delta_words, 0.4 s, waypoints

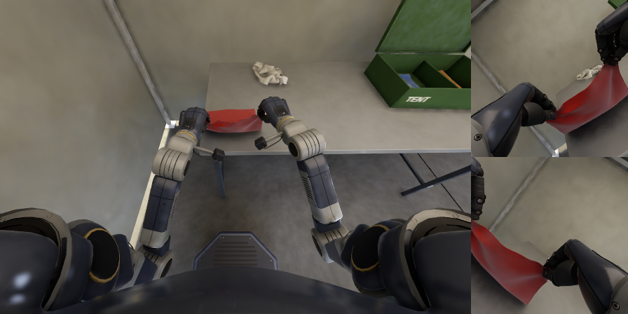R 94 398 443, -19 77 61, -23 -64 73, 0, tips 16 41 125, 20 52 126, 4 49 127, -13 47 121, -27 49 109. L -104 400 400, 8 76 64, -9 65 -76, 0, tips 15 -42 126, 21 -55 126, 4 -52 128, -12 -47 122, -28 -49 109. Base. Head 0 57. Camera 564, 0 84 54, 100 0 0

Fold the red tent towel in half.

R left 6 up 35 away 7 ccw 4t502521492i500488496m501492496r500500500l500501500 L right 6 up 36 near 22 ccw 4t502475490i499514495m501510494r500500500l500500500 B500500500 E501500
